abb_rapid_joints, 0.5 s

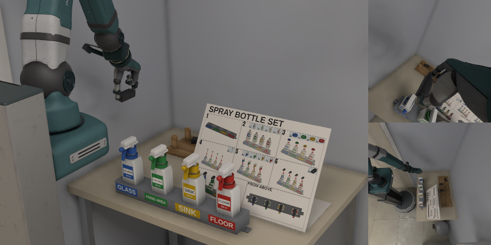R joints -17 14 139 -12 21, 470 150 347, -1 22 -98, 100 1 -1, 37, tips 15 12 124, 16 84 125, 6 45 63. Torso joints 864. Base. Camera -714 -945 889, 74 55 -38, 58 -81 -4
MoveAbsJ [-16.6,13.9,139.4,-11.8,20.6], vmax, fine, tool0;
g_MoveTo 36.7;
Set_thumb [15.3,12.5,124.2];
Set_index [15.5,83.6,125.5];
Set_middle [6.1,44.7,63.3];
Set_torso [863.5];
Set_base [0.0,0.0,0.0];

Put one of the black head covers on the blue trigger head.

MoveAbsJ [-16.6,13.7,139.3,-11.5,20.6], vmax, fine, tool0;
g_MoveTo 21.3;
Set_thumb [16.4,31.0,121.6];
Set_index [16.0,65.3,123.4];
Set_middle [6.1,44.2,64.0];
Set_torso [832.3];
Set_base [-0.2,0.0,0.0];
